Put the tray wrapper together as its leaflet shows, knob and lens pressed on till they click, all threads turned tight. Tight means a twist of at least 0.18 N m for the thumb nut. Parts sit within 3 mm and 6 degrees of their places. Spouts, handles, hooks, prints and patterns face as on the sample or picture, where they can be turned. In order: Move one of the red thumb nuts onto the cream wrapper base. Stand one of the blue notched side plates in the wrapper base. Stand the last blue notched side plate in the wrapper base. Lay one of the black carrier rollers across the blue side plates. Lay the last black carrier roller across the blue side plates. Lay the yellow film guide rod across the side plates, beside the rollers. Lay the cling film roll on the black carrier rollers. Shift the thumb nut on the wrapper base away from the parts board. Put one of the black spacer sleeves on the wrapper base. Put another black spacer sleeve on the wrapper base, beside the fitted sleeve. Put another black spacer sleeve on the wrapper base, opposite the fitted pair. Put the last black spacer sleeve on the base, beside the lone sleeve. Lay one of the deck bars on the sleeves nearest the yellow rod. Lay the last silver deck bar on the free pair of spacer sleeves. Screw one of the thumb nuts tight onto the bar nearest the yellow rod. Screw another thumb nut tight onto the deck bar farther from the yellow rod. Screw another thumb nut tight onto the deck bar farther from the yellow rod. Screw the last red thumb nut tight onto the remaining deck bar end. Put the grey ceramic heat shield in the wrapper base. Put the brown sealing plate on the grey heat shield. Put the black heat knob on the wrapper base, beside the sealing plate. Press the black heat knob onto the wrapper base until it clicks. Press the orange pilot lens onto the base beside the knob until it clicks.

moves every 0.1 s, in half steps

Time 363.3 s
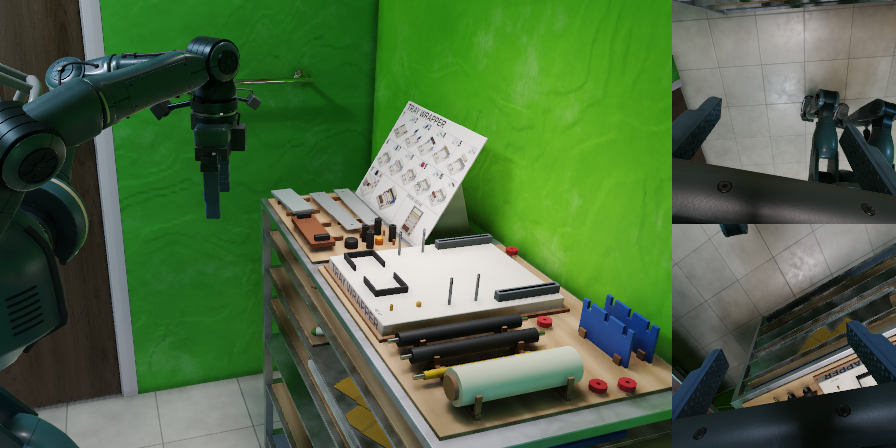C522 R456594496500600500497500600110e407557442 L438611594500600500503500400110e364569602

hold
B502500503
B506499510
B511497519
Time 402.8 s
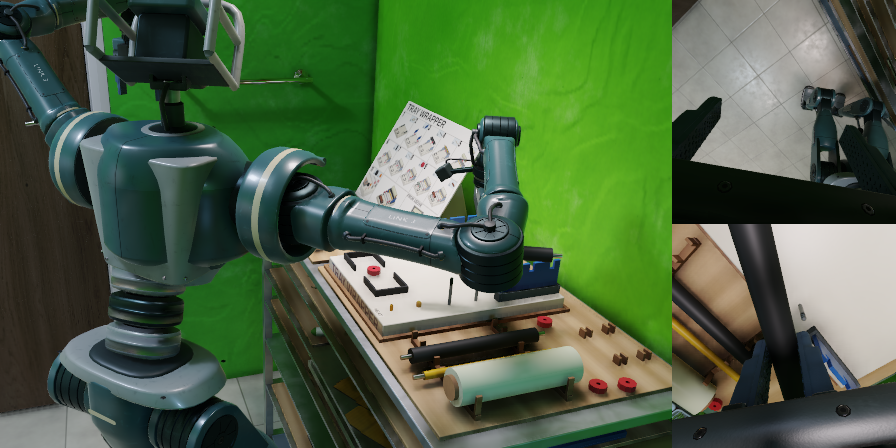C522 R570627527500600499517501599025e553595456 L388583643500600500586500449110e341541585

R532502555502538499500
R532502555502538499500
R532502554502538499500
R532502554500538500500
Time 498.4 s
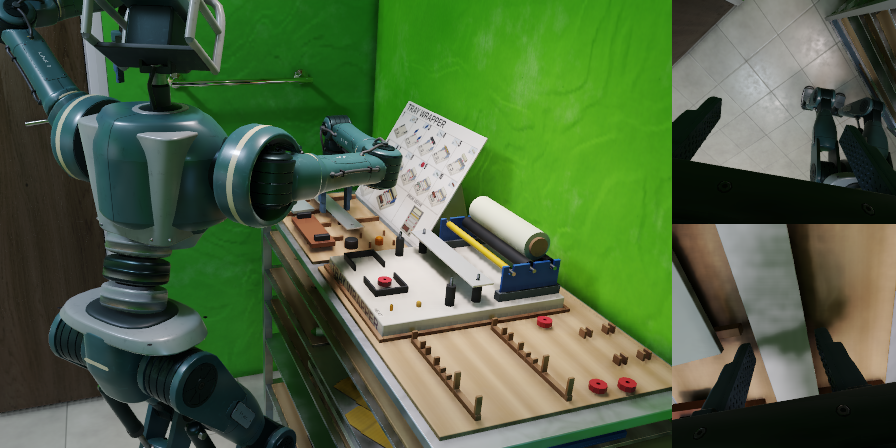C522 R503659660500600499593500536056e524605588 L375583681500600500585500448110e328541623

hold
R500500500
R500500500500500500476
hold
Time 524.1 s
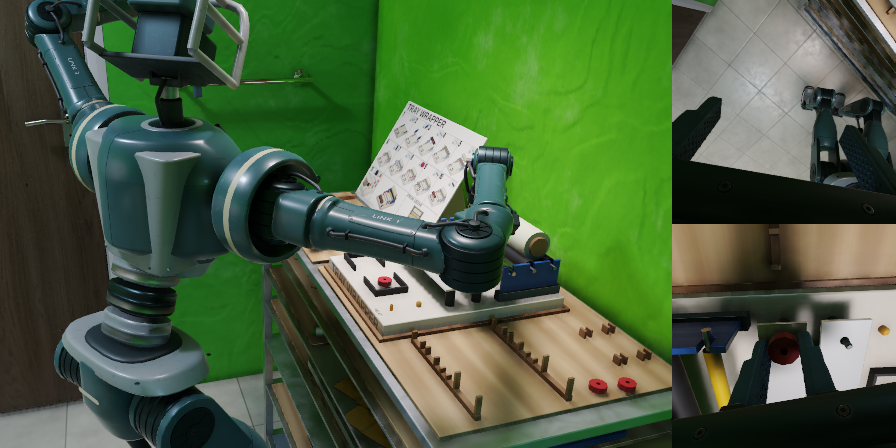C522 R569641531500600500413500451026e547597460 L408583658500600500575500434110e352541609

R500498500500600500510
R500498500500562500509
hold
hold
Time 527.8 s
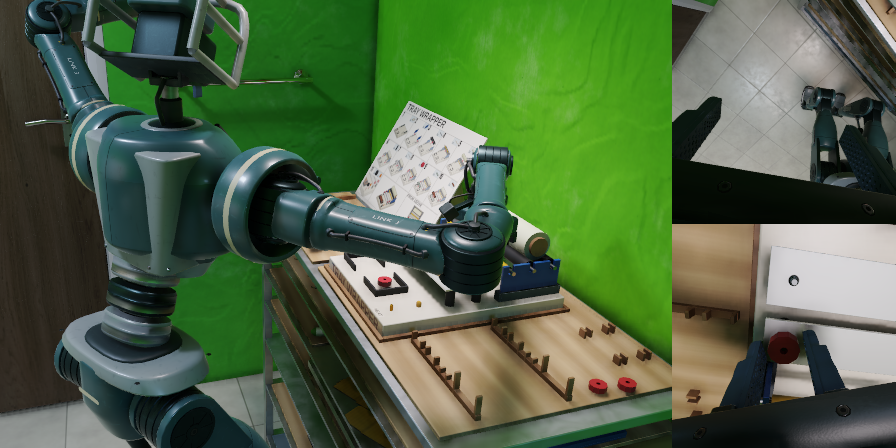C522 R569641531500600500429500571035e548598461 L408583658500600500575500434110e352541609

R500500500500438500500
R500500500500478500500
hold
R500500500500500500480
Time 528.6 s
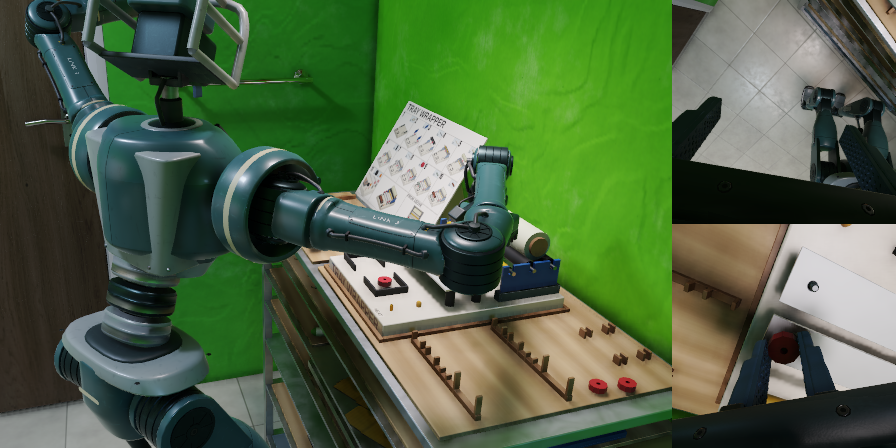C522 R569641531500600500418500557026e548598461 L408583658500600500575500434110e352541609

R500500500500546500500
R500500500500586500500
R500500500500604500500
R500500500500606500500
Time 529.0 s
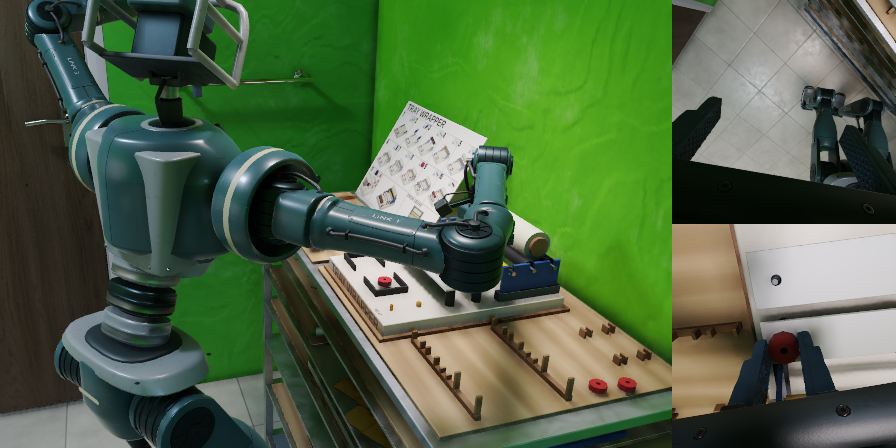C522 R569641531500600500458500591026e547597460 L408583658500600500575500434110e352541609

R500500500500608500500
R500500500500610500500
R500500500500608500500
R500500500500608500500
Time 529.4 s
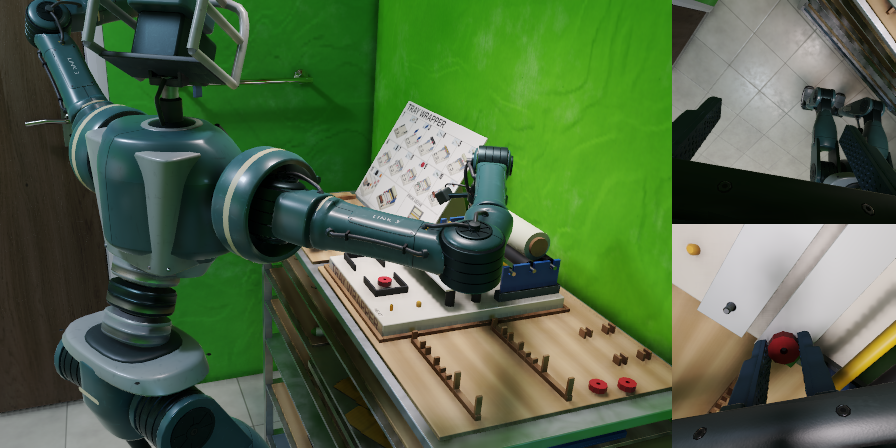C522 R569641531500600500546500589026e548598461 L408583658500600500575500434110e352541609

R500500500500608500500
R500500500500608500500
R500500500500608500500e501494497
R500500500500608500500
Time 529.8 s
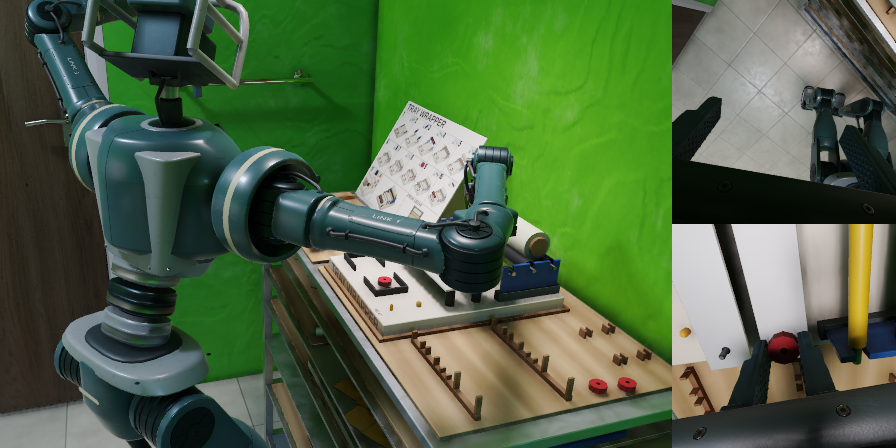C522 R569641531500600500596500529026e548598461 L408583658500600500575500434110e352541609

R500500500500608500500
R500500500500608500500
R500500500500606500500
R500500500500608500500
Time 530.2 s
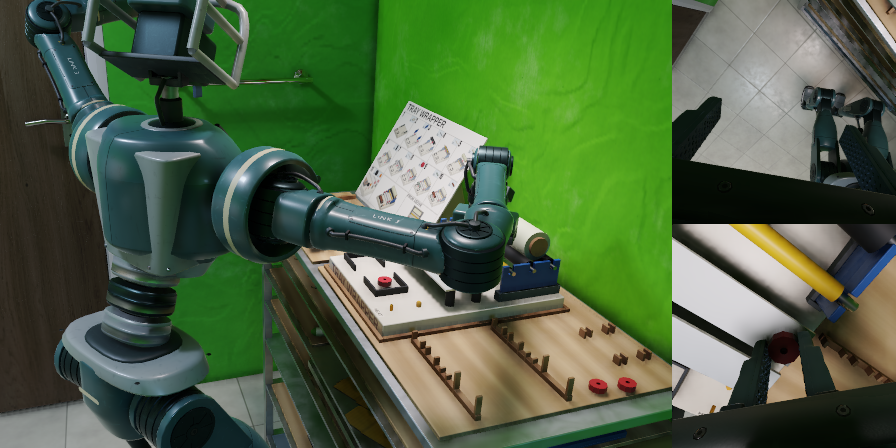C522 R569641531500600500587500451026e548598461 L408583658500600500575500434110e352541609

R500500500500610500500
R500500500500610500500
R500500500500608500500
R500498500500606500500
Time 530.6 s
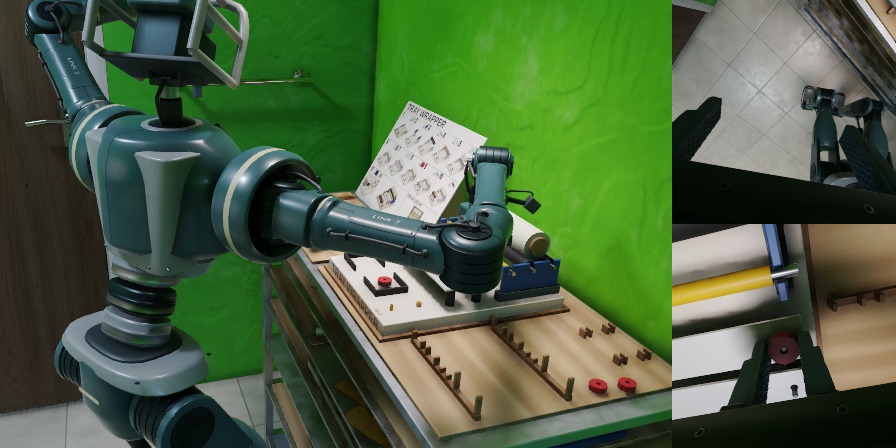C522 R569641531500600500524500403026e548598461 L408583658500600500575500434110e352541609

R500498500500608500500
R500498500500608500500e502492499
R500498500500610500500
R500498500500610500500
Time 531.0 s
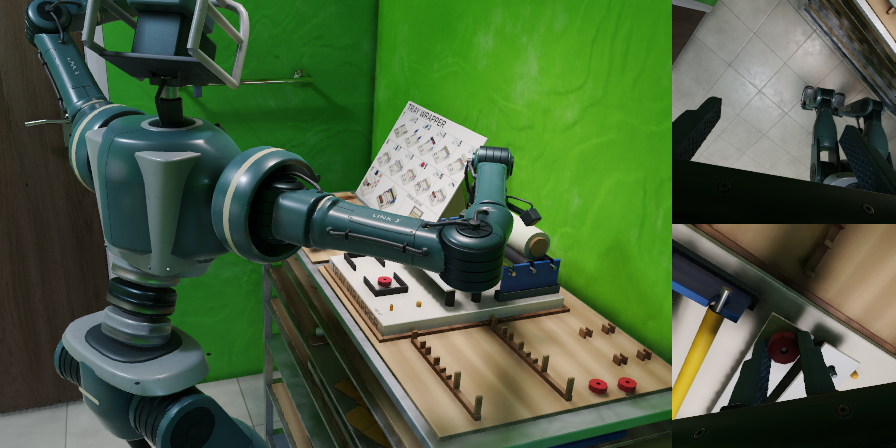C522 R569641531500600500446500416026e547597460 L408583658500600500575500434110e352541609

R500498500500608500500
R500498500500608500500
R500498500500608500500
R500498500500602500510
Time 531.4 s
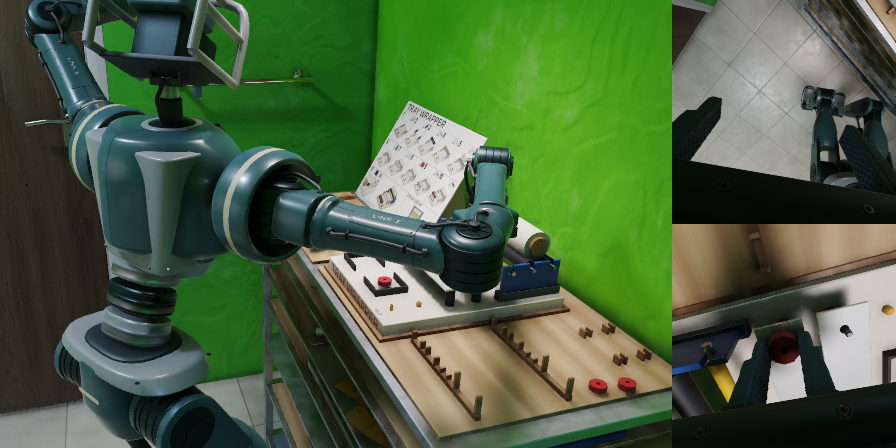C522 R569641531500600500402500480026e547598460 L408583658500600500575500434110e352541609

R500498500500564500509
hold
R500500500498504501500
hold
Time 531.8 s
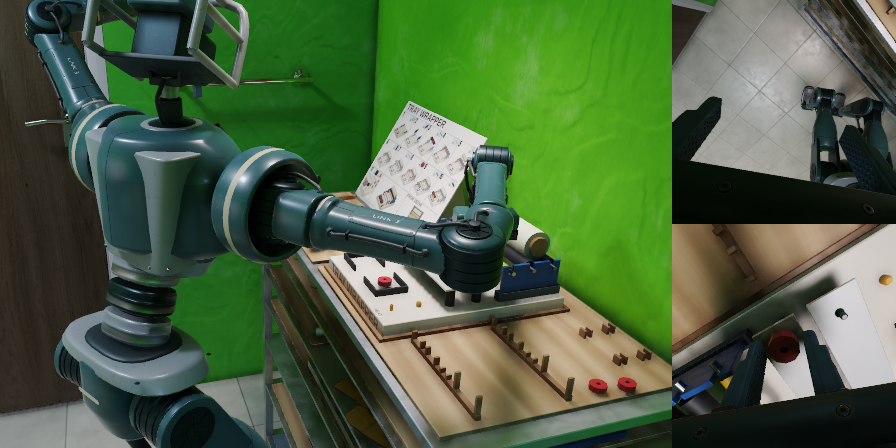C522 R569641531500600500400500499035e548598461 L408583658500600500575500434110e352541609

hold
hold
R500502500500452500500
R500502500500406500500
R500500500500390500500
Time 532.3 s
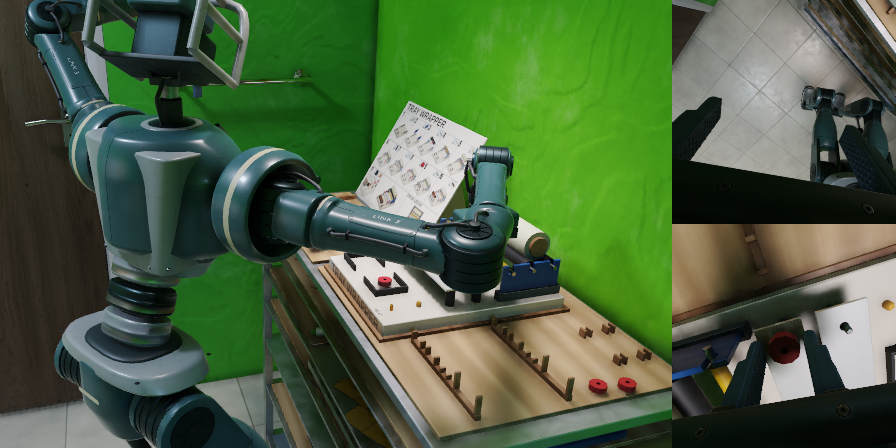C522 R569641531500600499406500465035e548598461 L408583658500600500575500434110e352541609

R500498500500388500500
R500500500500388500500
R500500500500388500500e502492499
R500500500501388502500
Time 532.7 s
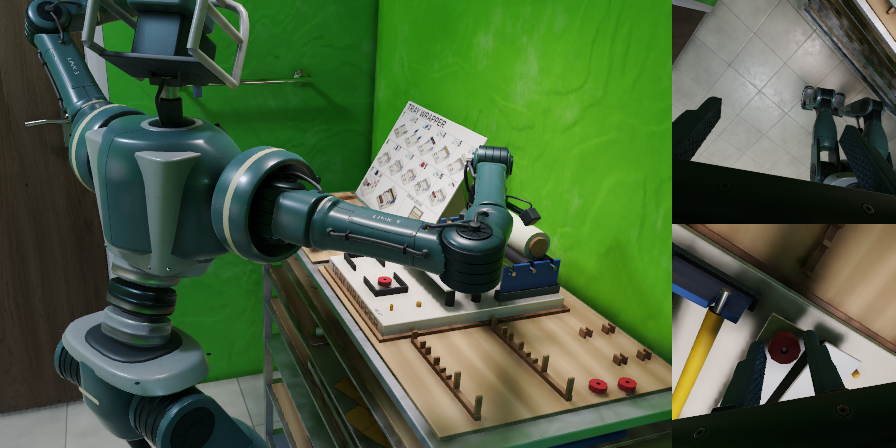C522 R569641531500600499463499407035e548598461 L408583658500600500575500434110e352541609

R500498500501388502500
R499500498500388500500
R500502500500390500500
R500500500500388500500
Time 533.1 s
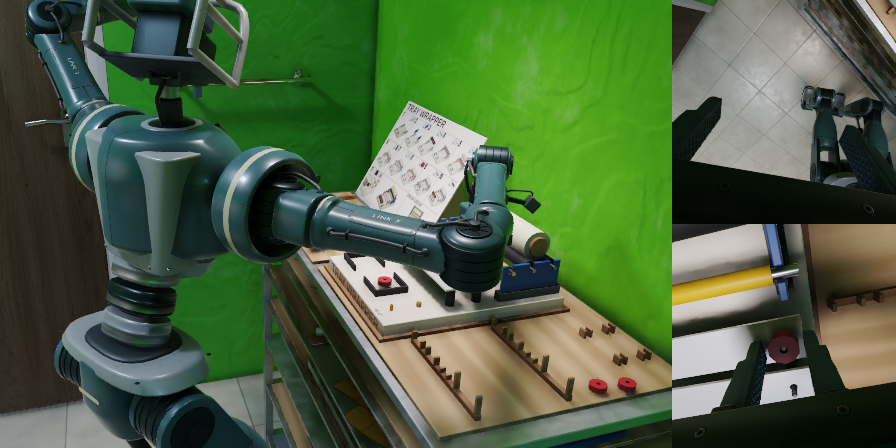C522 R569641531500600499544500410035e548598461 L408583658500600500575500434110e352541609

R500500500502388499500
R500500500502390499500
R500500500500390500500
R500500500498388501500
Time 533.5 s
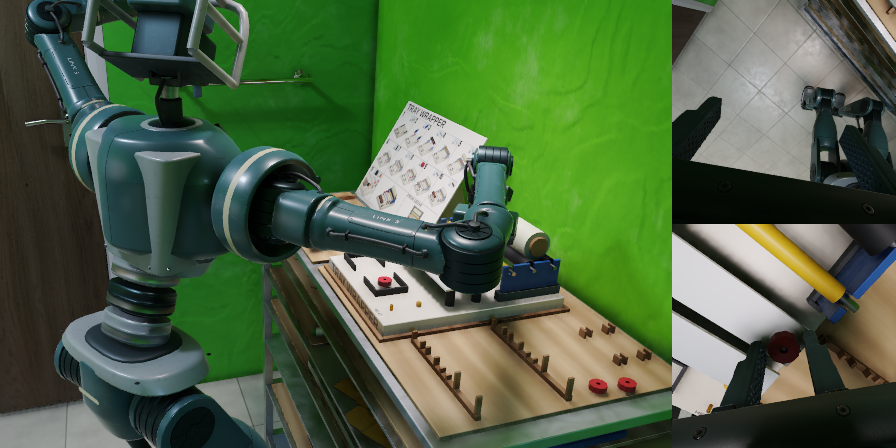C522 R569641531500600500596500473035e548598461 L408583658500600500575500434110e352541609

R500500500500388500500
R500500500500388500500
R500500500500388500500e501494497
R500500500500386500500
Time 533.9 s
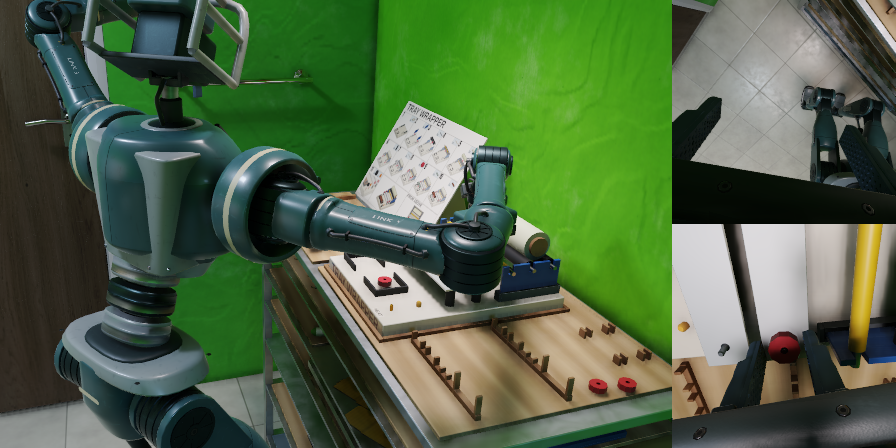C522 R569641531500600500590500544035e548598461 L408583658500600500575500434110e352541609

R500498500500388500500
R500500500500388500500
R500500500500388500500
R500500500498388501500
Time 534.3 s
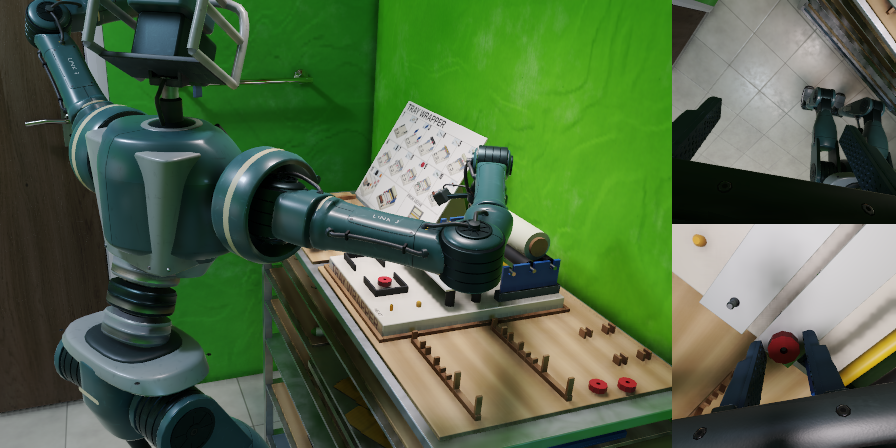C522 R569641531500600500517500599035e547598460 L408583658500600500575500434110e352541609

R500500500498396501500
R500502500500434500500
R500500500
hold
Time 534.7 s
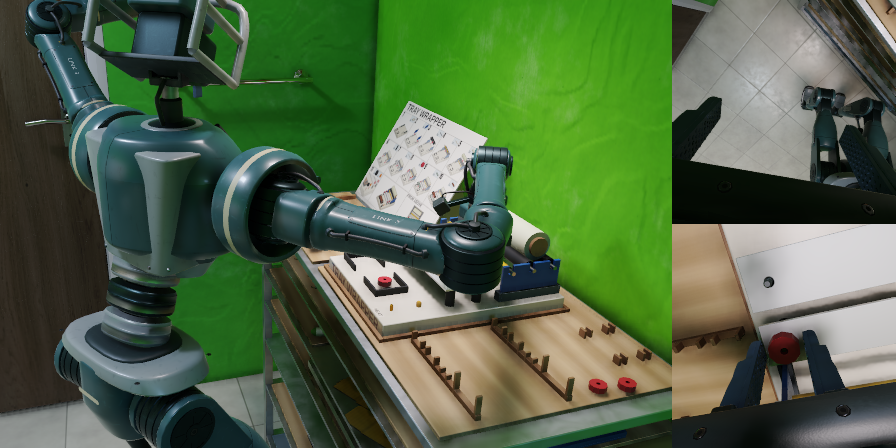C522 R569641531500600500467500595035e548598461 L408583658500600500575500434110e352541609

R500500500500500500480
hold
R500500500
hold
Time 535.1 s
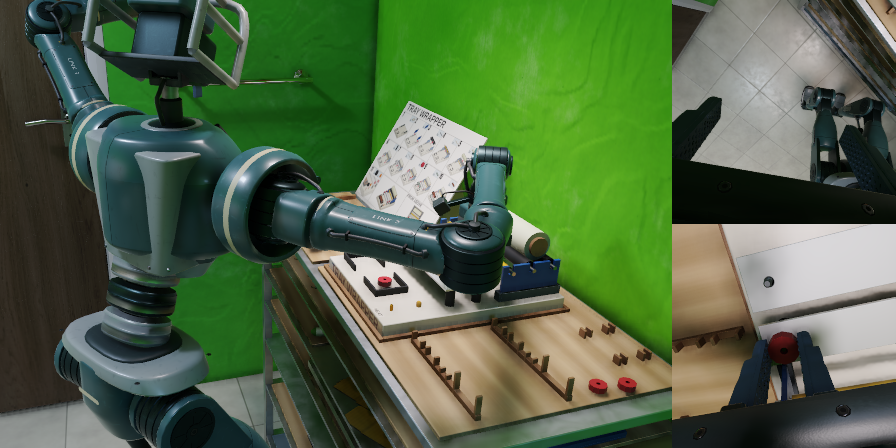C522 R569641531500600500467500594025e548598461 L408583658500600500575500434110e352541609

hold
hold
R500500500500546500500
R500500500500592500500
R500500500500608500500e501494497
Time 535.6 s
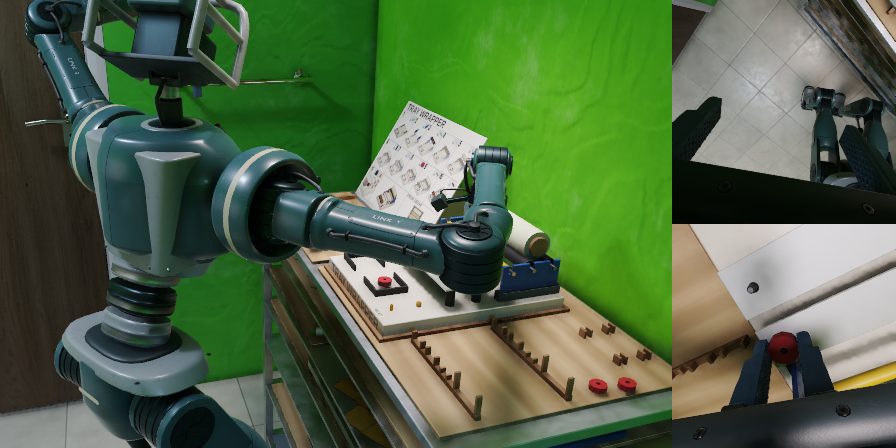C522 R569641531500600500500500600025e548598461 L408583658500600500575500434110e352541609

R500500500500610500500
R500500500500610500500
R500500500500610500500
R500500500500610500500
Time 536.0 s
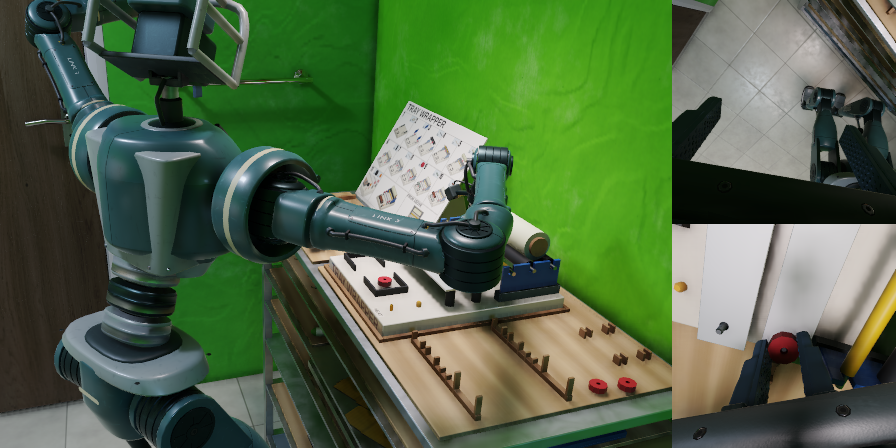C522 R569641531500600499566500575025e548597461 L408583658500600500575500434110e352541609

R500500500500610500500
R500500500500610500500
R500498500500610500500
R500498500500610500500
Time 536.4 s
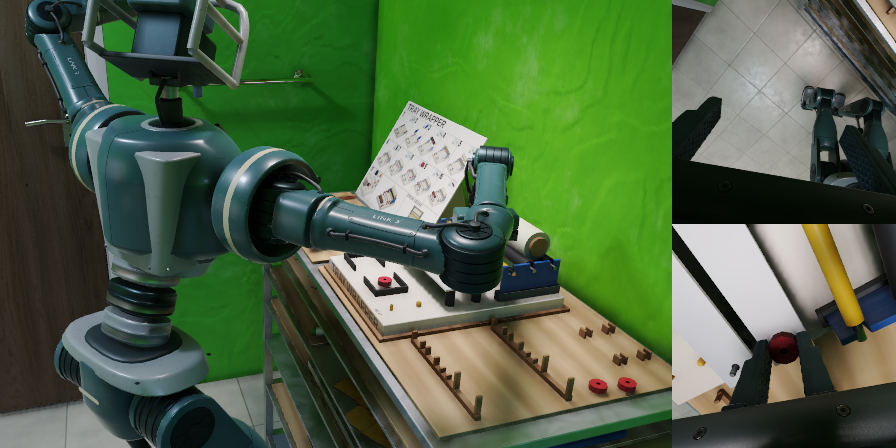C522 R569641531500600500600500503025e548598461 L408583658500600500575500434110e352541609

R500498500500606500500
R500498500500584500500
R500498500500564500500
R500498500499552498500e502492499
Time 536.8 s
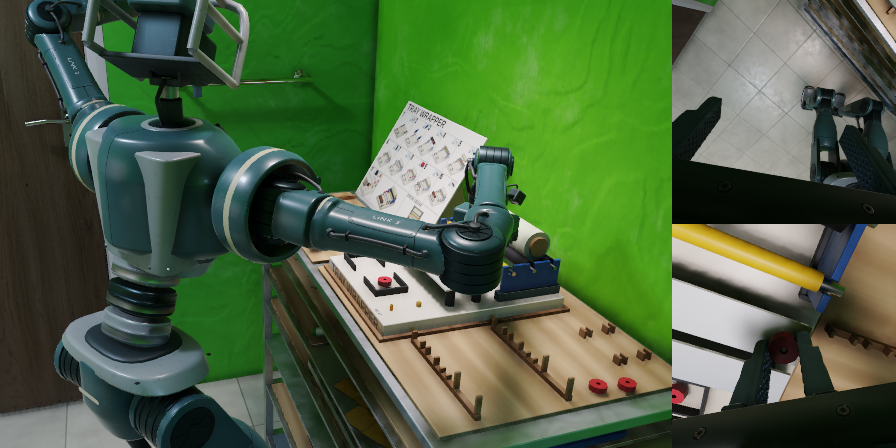C522 R569641531500600500575500434025e548598461 L408583658500600500575500434110e352541609

R500498500499548498500
R500498500500548500500
R500498500500548500500
R500498500499548498500
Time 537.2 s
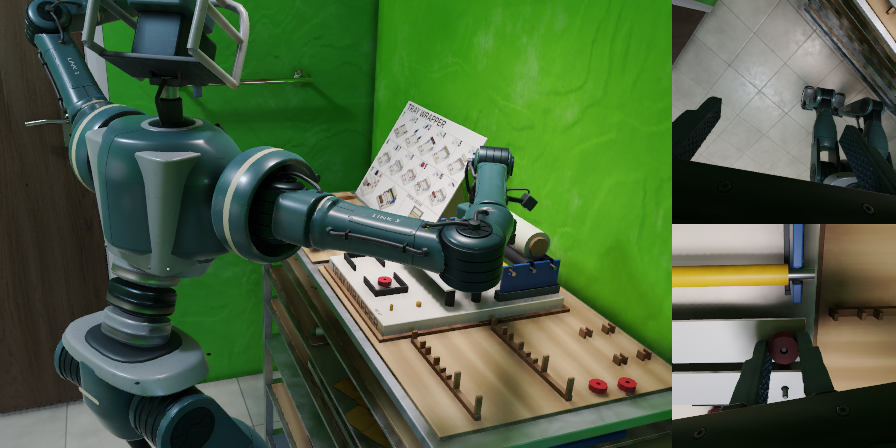C522 R569641531500600500547500412025e547597460 L408583658500600500575500434110e352541609

R500498500500550500500
R500498500500550500500
R500498500500548500500
R500498500500548500500
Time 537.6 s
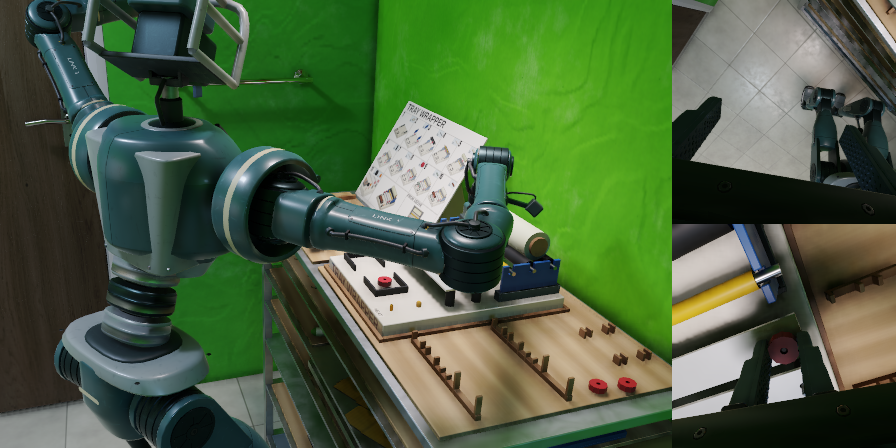C522 R569641531500600500512500401025e547597460 L408583658500600500575500434110e352541609

R500498500500550500500
R500498500500550500500
R500498500500548500500
R500500500500492500500
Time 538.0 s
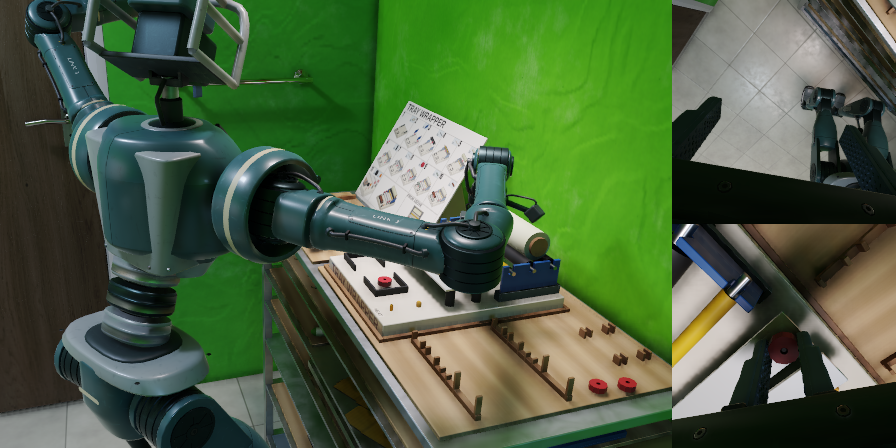C522 R569641531500600500477500403025e547598460 L408583658500600500575500434110e352541609

hold
hold
hold
hold
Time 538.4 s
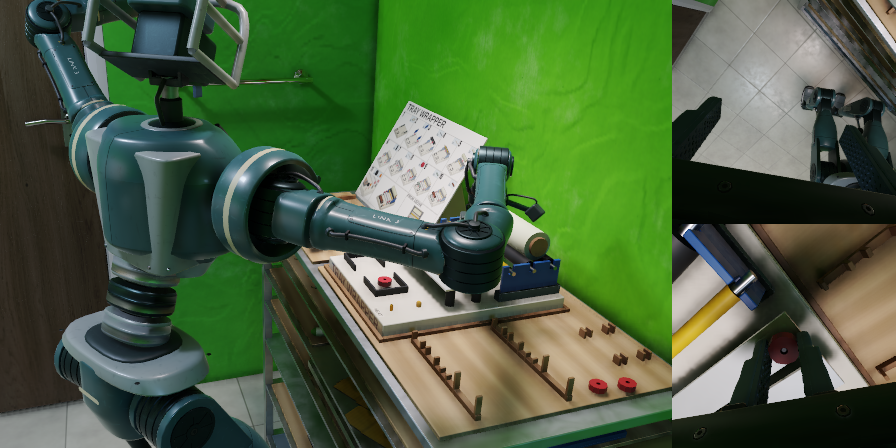C522 R569641531500600500488500401025e547598460 L408583658500600500575500434110e352541609

R500500500500498500512
hold
hold
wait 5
R499500498
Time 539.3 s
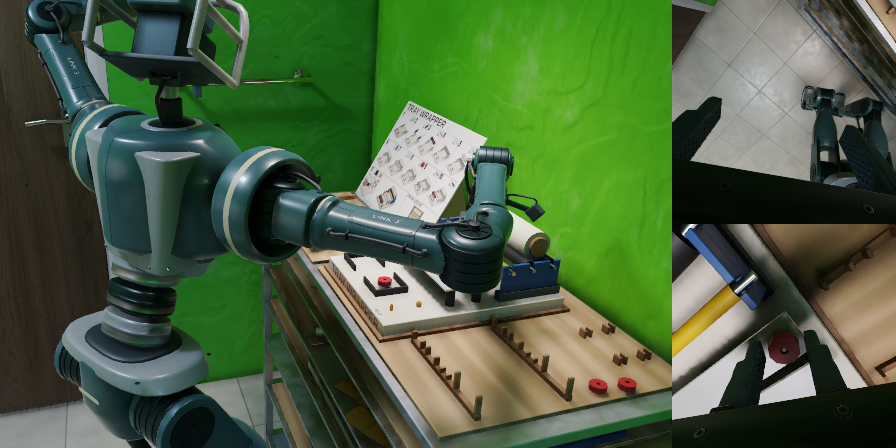C522 R569641531500600500489500401037e547598460 L408583658500600500575500434110e352541609

hold
hold
hold
R500488500
R502470499
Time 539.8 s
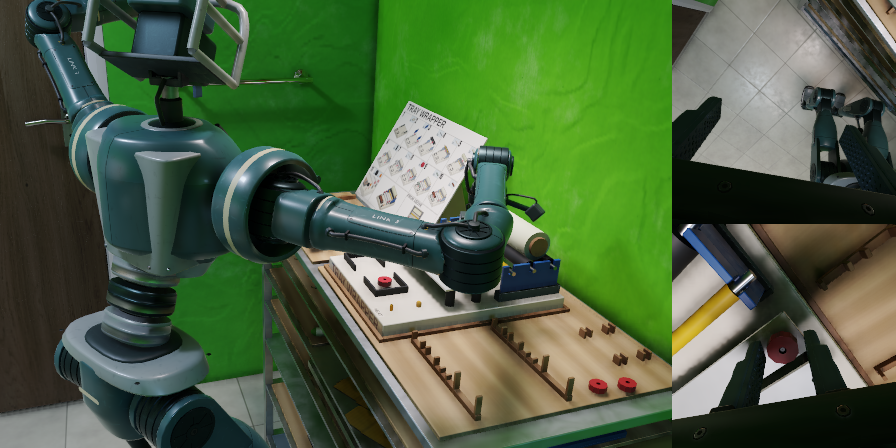C522 R569640531500600500489500401037e547598460 L408583658500600500575500434110e352541609

R504446494500496500500
R510436484500492500500
R525460460500482500500
R541494437500470500503
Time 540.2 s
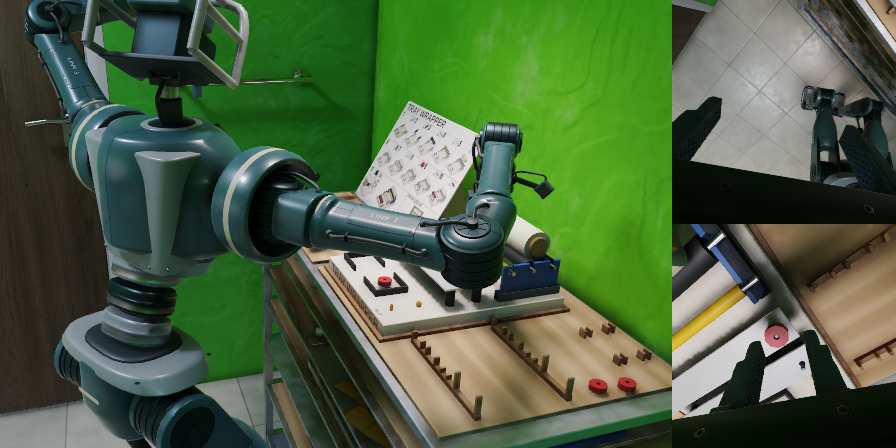C522 R572630527500600500496500400037e547596459 L408583658500600500575500434110e352541609

R547518425500466500500
R548526423500464500500
R548530423499464498500
R550530424499464498500
